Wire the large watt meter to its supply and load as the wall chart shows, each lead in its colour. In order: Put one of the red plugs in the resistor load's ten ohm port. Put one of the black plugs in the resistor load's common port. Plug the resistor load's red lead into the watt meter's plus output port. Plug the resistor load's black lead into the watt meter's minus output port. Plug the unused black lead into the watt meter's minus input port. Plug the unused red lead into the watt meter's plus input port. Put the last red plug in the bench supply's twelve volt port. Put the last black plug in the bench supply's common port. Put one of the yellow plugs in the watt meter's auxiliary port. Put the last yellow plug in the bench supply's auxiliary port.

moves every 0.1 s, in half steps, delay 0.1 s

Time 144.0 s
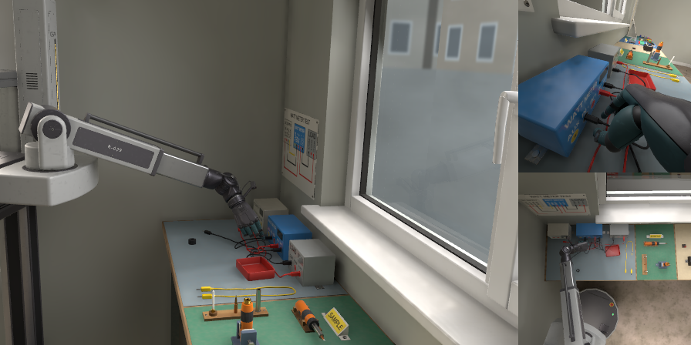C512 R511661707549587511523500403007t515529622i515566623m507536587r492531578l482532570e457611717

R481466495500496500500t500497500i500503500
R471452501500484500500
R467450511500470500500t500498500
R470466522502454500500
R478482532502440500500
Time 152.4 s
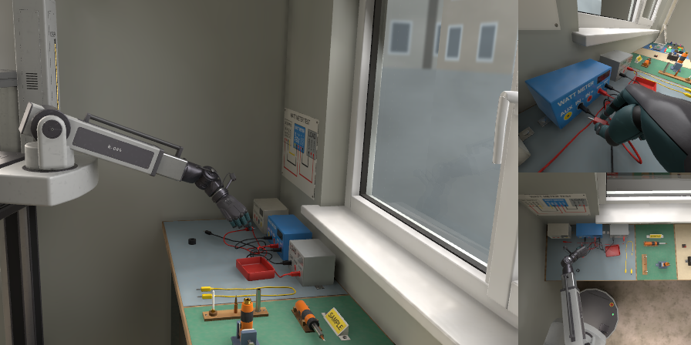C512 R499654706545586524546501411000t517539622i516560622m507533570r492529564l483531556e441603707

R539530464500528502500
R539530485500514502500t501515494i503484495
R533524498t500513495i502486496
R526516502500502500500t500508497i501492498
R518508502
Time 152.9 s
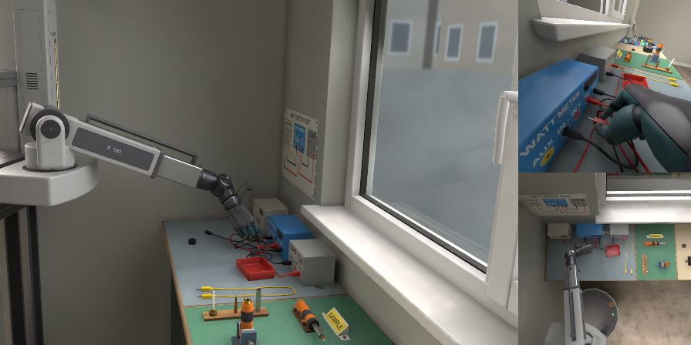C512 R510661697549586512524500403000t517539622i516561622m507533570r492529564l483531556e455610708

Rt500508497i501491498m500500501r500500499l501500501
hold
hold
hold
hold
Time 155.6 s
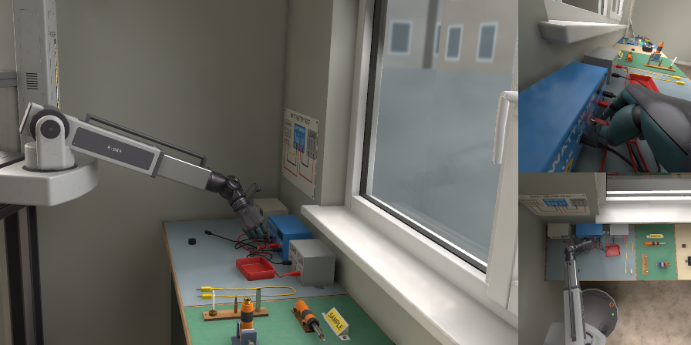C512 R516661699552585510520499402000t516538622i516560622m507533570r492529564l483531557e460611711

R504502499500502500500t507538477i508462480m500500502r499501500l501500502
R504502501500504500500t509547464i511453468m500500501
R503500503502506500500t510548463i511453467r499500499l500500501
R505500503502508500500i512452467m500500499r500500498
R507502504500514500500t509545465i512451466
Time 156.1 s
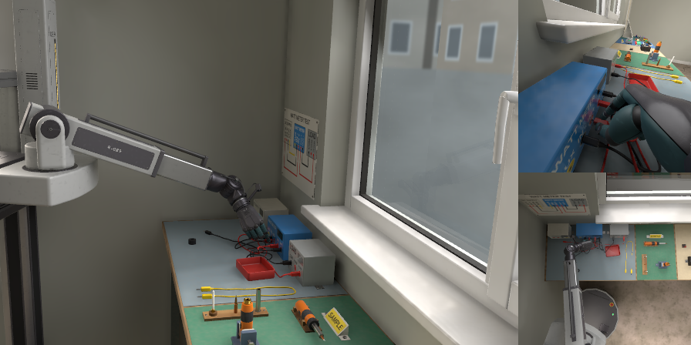C512 R516661699552585509517500402000t516540622i516560622m507533571r492529565l483531558e461611712

R509502504500524500500t510543467i513449465m500500499l501500500
R511504505500530500500t510541469i513447464
R513504505500532500500
R515502506500526498500
R517502506500518500500i514446463
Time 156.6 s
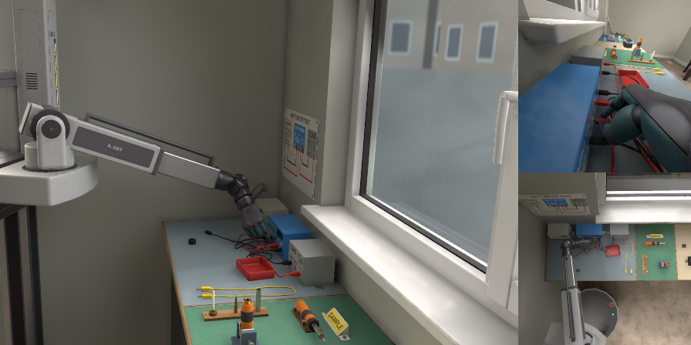C512 R517661700553585497495500400000t513544620i516564622m507533571r492529564l483530557e468612719

R517504506t514538471i514445462
R517504506500502500500
R513504505
R513504505t515536473i515443462
R515504506
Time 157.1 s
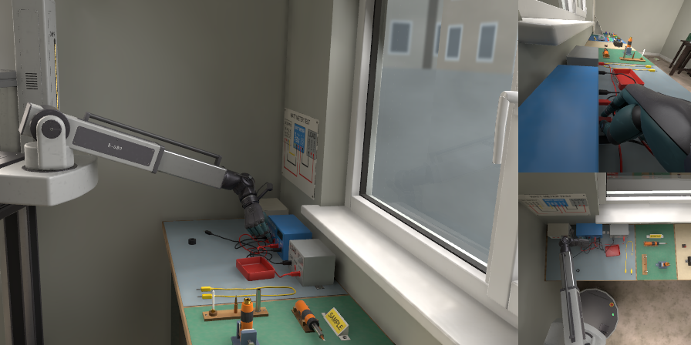C512 R519661701553585492487499401000t511548619i515567623m507533571r492529564l483530557e473613723

R515504506t515534475
R514502503t512537468i513443465
R515502499
hold
R508502500t515535471m501499499
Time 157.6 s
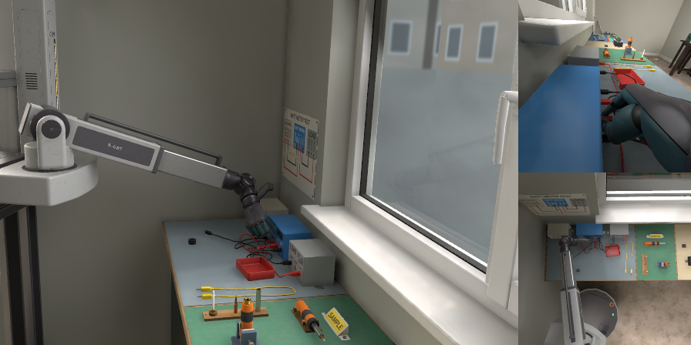C512 R520661702553585492487499401000t509550617i515568623m506533571r492529564l483530557e473613723

R503502497
R501502496502494500500
R501502494
R503502497500498500500
hold
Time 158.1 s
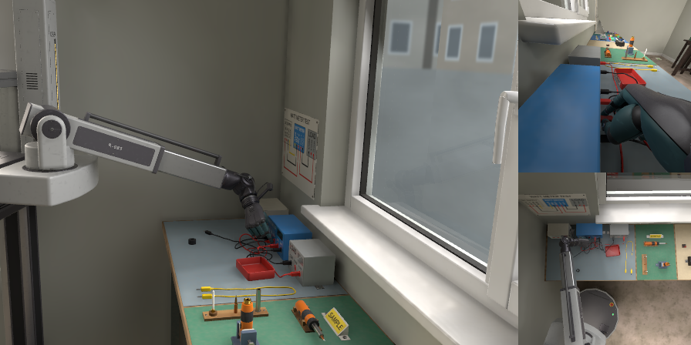C512 R520662702553585494489500401000t510550617i516568623m506533570r492529564l483530557e472612722

hold
Rt507520488i505467489
Rt500501500i500501500m500501500r500500499
Rt501500500m500500501r500501500
Rt501501499m500501500r499500500
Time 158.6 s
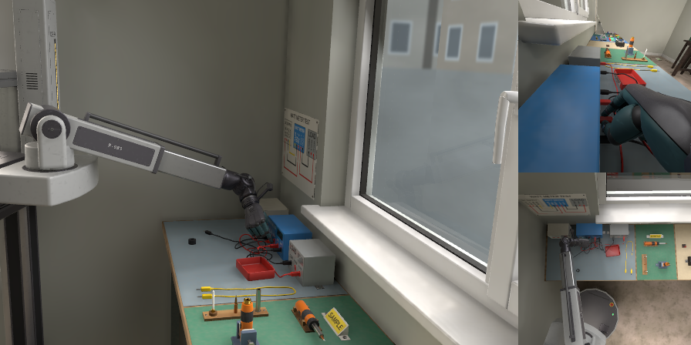C512 R520661701553585494489499401000t509547618i515569623m506533571r492529564l483530557e472613722

R503502497t501501499i500501500m500500499r499500500
Rt500501499i500501500r500500499
Rt501496499i500505500m500500501r500500501l500500501
Rt504488502m500502505r500501504l500500502
Rt506481503m500501510r499501506l500501508
Rt504483504i499500500m500500509l500500506
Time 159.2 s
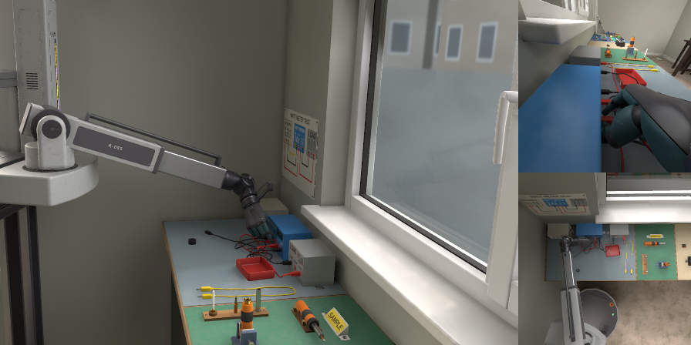C512 R520662701553585494489500401000t511543618i516574623m506534572r492529566l482530558e472613722

Rt505482504m500500508r500500507l500501509
Rt505481505i499498500m500502507r500500505l500501506
Rt506479505i500497500m500503505r500500505
Rt507477505i500497500m500501503r499501503l500501502
Rt508476505i500497500m500501502l500501502
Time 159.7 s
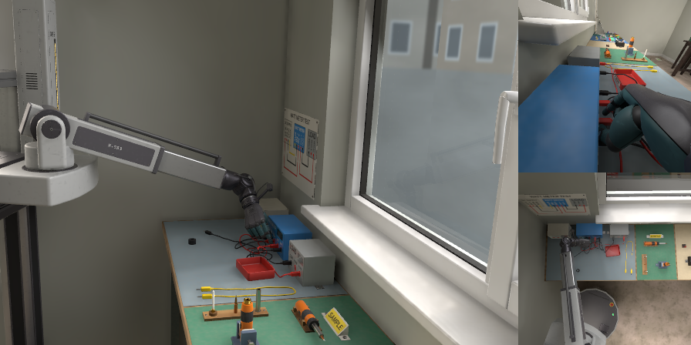C512 R519662700552585493489499401003t512537619i515573623m506535585r492530576l482531568e472613722

R503502503500490498500t508474505i500497500r500501501l500501502
R499502496500476498500t509473505i500497500
R494502490502464500500t509472505
R490500489502460500500t508474503l500500501
R485500492500464500500t505477502i500499500
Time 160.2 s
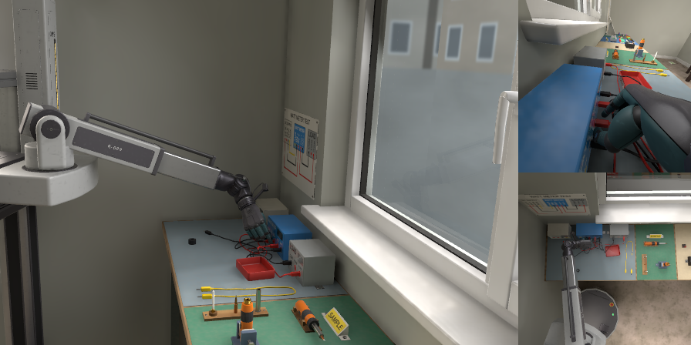C512 R518661699553585504508500400012t519526623i515569623m506536587r492531578l482532570e463612713

R481500495500476500500t500482501
R482500498500488500500t497485501
Rt492487501
Rt489489501
R499504504500498500500t487490500
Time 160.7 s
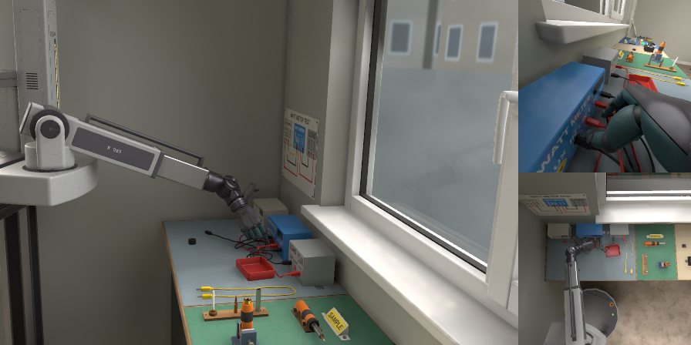C512 R514661697552585512522500403017t527520623i515568623m506536587r492531578l481532570e458611709

Rt486492500
Rt488492500
Rt489493500
R494494501t491492500i500501500
R486480499t492492500
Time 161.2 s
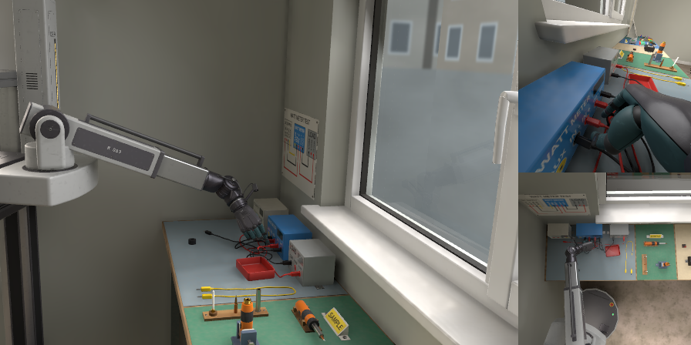C512 R514661697552585512523500403015t516523623i515568623m506536587r492531578l481532570e458611709

R475464502500494500500t496494500
R465454508500488498500t502504500
R462458530501476494500t506509499
R465476560504458493500t506509499
R467492580504446491500t504506499
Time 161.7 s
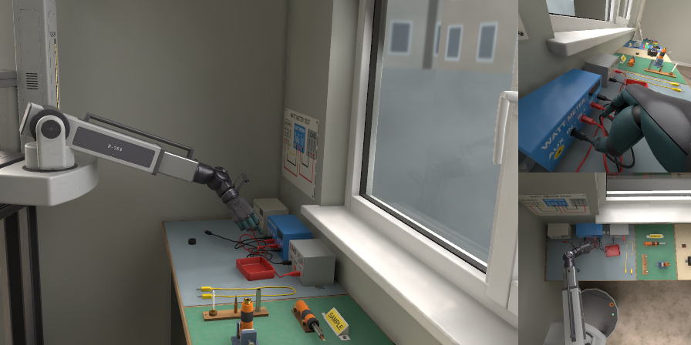C512 R507652701552584518533500406018t511520623i515569623m506536587r492531578l481532570e448603708

R469498587507442489500
R471500586508444492500
R473500580508446494500
R479504571510452494500
R486514560509460496500
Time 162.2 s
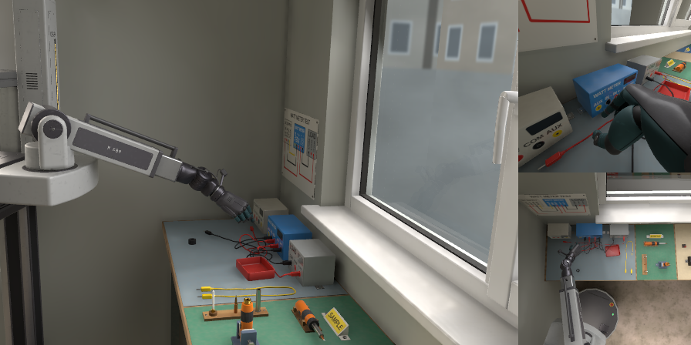C512 R497650727540577549578499437012t515526622i515569623m506536587r492531578l481532570e433605707

R491524547507472497500
R498532533504482499500
R501532521502490499500
R504528511
R503518505502498500500
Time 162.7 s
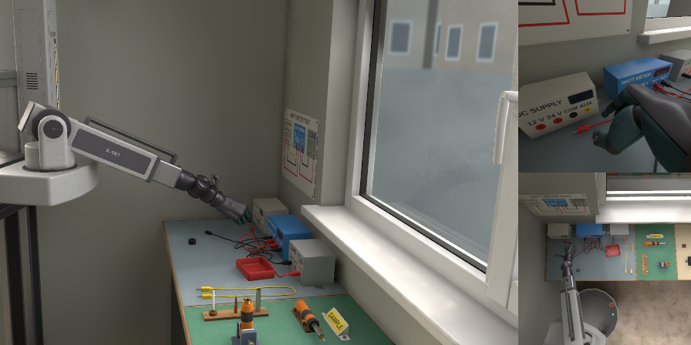C512 R495657738532575559588499453012t515526622i515569623m506536587r492531578l481532570e434611708

R502508500
hold
hold
hold
hold
R512506511500502500500t500497500i500503500
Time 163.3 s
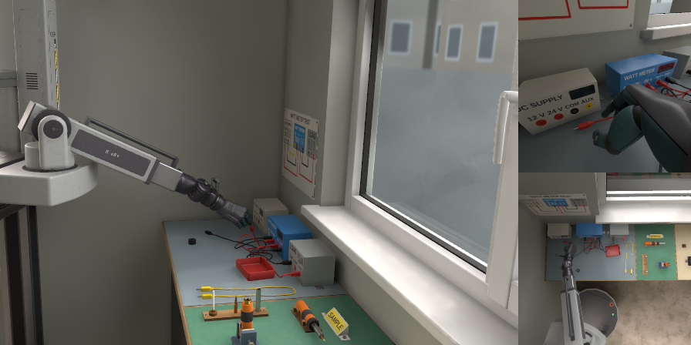C512 R495659739531574559589500454012t515526622i515569623m506536587r492531578l481532570e434613708

R521512525
R527514535500502502500
R529516536500504502500
R523522526
R513526515
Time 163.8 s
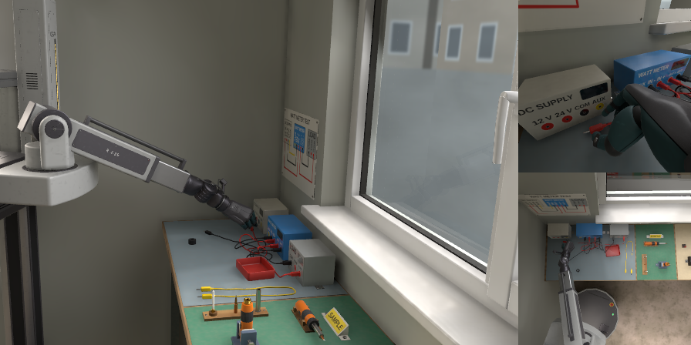C512 R501663746532575558588500452016t515523622i515572623m506536587r492531578l481532570e440616716

R506522508
R502518500
R500510498
hold
Rt499501500i500494499
Rt499504500i500491499
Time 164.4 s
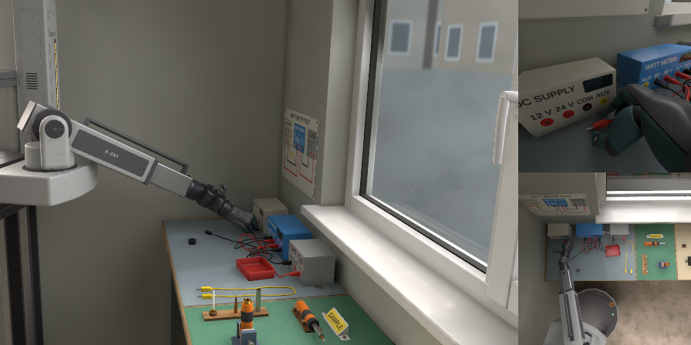C512 R502667748532575558587500452016t516523622i515572623m506536587r492531578l481532570e441621718

Ri500493499
Ri500498500
Rt499504500i500499500
Rt499505500
Ri500497500
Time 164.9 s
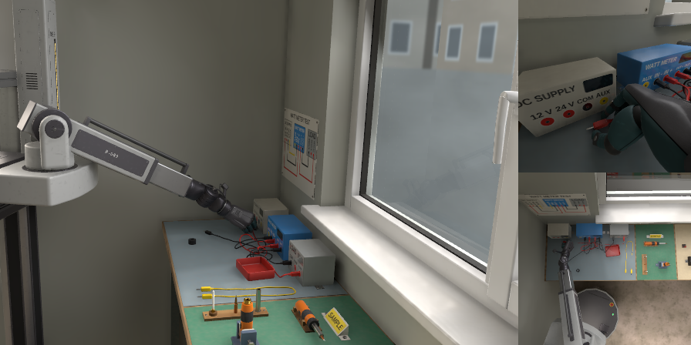C512 R502667748532575558588500452011t516525622i515564622m506536587r492531578l481532570e441621718

Rt499506500i501495499
Rt499506500
Rt499506499i501496499
Rt498507499i499503500
Rt498507499i499504501
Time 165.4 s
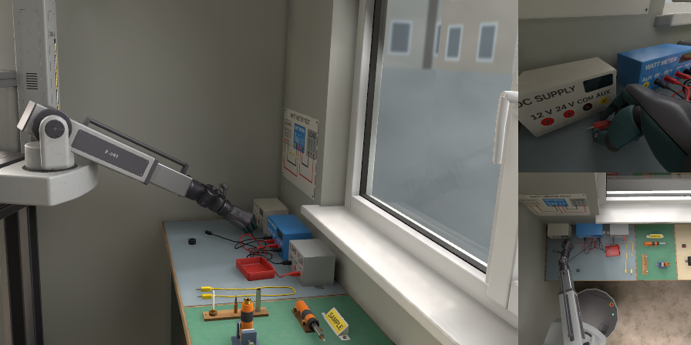C512 R502667748532575558588500452004t517529623i517559621m506536587r492531578l481532570e441621718

Ri499505501
Rt498506500
Rt498506500i500499500
Rt498506499i501496499
Rt498508499i501495499
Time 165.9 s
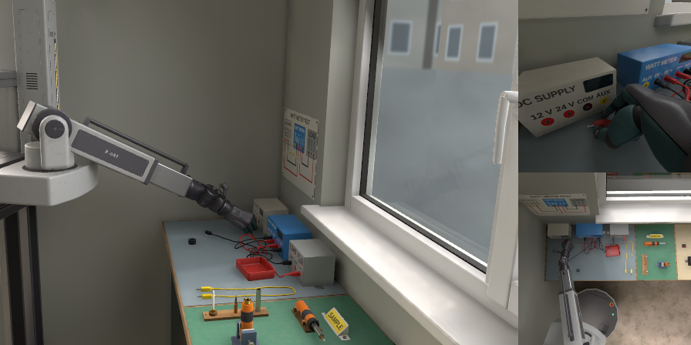C512 R502667748532575558588500452003t517533623i515564622m506536587r492531578l481532570e441621718

Rt498504498i500501500
Rt498508497i500497500m500500499r500500499l501500500
Rt499512495i501492498m500498496r500499496l501499497
Rt499512495i502487497l502499496
Rm500498496r500499496
